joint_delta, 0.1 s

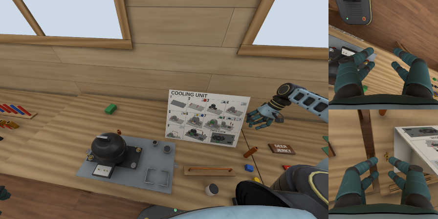R joints 76 90 -92 64 110 -83 -91, 346 -616 117, 0 24 -97, 47 85 21, 22, tips 18 -19 131, 19 19 131, -19 19 131, -19 -18 131. L joints 72 118 -63 136 104 -92 -69, 268 407 251, 0 0 -100, 0 100 0, 40, tips 18 28 131, 19 -28 131, -19 -28 131, -19 28 131. Torso joints 772. Base. Camera 129 -24 623, 67 -20 -72, -28 -96 0

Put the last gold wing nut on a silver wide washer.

R456478469479534569478501t500500500i500500500m500500500r500500500 L500500500500500500500501t500500500i500500500m500500500r500500500 B500500500
